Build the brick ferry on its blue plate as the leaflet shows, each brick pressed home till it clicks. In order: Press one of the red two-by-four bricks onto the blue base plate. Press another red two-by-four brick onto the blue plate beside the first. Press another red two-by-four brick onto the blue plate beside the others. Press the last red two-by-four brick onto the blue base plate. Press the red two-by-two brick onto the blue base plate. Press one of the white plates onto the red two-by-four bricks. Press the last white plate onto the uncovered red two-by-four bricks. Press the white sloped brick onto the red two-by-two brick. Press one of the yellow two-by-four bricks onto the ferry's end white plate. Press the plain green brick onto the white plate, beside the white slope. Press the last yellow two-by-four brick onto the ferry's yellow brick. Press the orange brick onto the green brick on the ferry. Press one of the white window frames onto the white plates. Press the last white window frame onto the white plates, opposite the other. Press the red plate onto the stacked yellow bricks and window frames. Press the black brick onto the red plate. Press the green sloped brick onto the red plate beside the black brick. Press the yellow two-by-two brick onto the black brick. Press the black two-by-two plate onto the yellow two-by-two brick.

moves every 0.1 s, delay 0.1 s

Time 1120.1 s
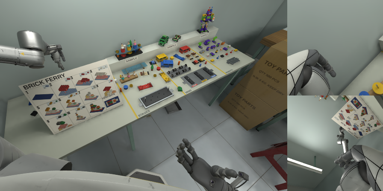C553 R541591267474405517425531559104t509490633i525612635m507613635r489613631e572620157 L380620400500600505529504404037t513486634i516413635m506453580r489456571e366526300

B534456499
B533458499
B528465500
B520475500
B510487500
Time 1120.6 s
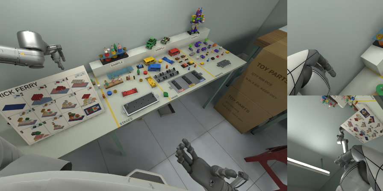C553 R539591266475405518425531558104t509490633i525612635m507613635r489613631e568620155 L378619399499600504529504404037t513486634i516413635m506452580r489456571e361526298

hold
hold
hold
hold
hold
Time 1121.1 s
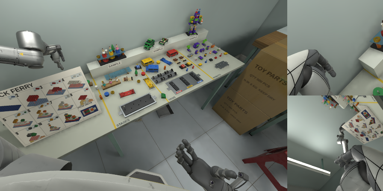C553 R540591266474405517425531559104t509490633i525612635m507613635r489613631e570620156 L379619399500600505529504404037t513486634i516413635m506452580r489456571e364526299

hold
hold
hold
hold
L504498500
